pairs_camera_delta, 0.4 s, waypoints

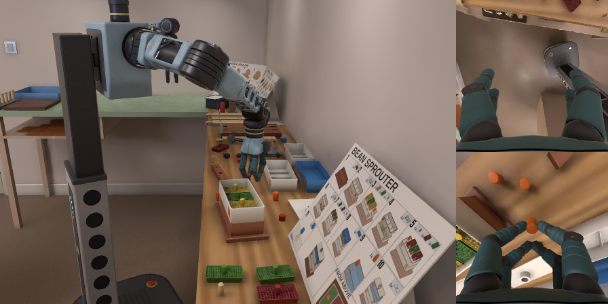R 79 76 1212, -1 94 33, 46 -29 84, 12, tips 19 -14 131, 19 15 131, -19 6 130, -19 -6 130. L -252 -333 1703, -1 94 33, 16 33 -93, 112, tips 19 66 131, 19 -66 131, -19 -66 131, -19 66 131. Base. Camera 543, 1 -95 -32

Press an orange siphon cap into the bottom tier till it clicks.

R: position x=-3 y=-67 z=-61 rotation rx=-0.4 ry=+15.6 rz=+5.5 grip=-12 thumb thumb_x=+0 thumb_y=+7 thumb_z=-3 index index_x=+0 index_y=-13 index_z=-5 middle middle_x=+0 middle_y=-9 middle_z=-4 ring ring_x=+0 ring_y=+9 ring_z=-4 | L: position x=+0 y=+0 z=+0 rotation rx=-0.1 ry=+0.0 rz=+0.0 index index_x=+0 index_y=+0 index_z=+0 middle middle_x=+0 middle_y=+0 middle_z=+0 | base forward=+0 left=+0 turn_left=+0.0
